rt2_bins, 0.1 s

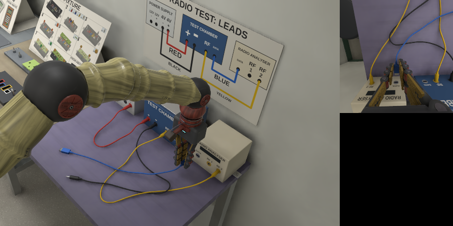R 708 -32 64, 1 0 -100, -5 100 0, 16. Camera 100 -492 918, 56 50 -66, 72 -69 9

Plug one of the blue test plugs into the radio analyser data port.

0 130 128 126 128 128 128 255
